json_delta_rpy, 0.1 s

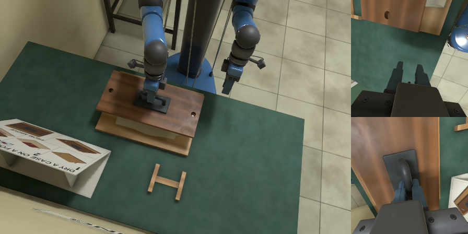R 526 34 144, 20 3 -98, 97 17 20, 16. L 365 279 172, 34 6 -94, -92 -17 -35, 29. Base. Camera 925 248 1006, -39 -10 -92, -43 90 8

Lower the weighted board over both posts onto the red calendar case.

{"right": {"position": {"x": 0.3, "y": 0.2, "z": -7.8}, "grip": 0.00}}
